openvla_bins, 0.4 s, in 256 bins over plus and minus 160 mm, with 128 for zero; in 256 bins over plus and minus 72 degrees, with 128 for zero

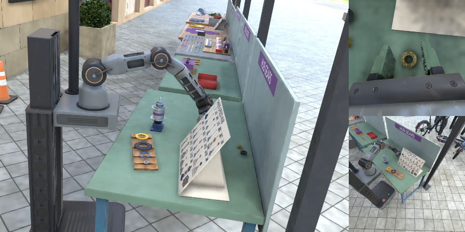R 176 96 1751, 11 87 -48, -96 -2 -26, 47. Base. Camera 1617, 11 -92 -37

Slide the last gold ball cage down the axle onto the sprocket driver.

129 135 130 128 128 127 127 128 128 128
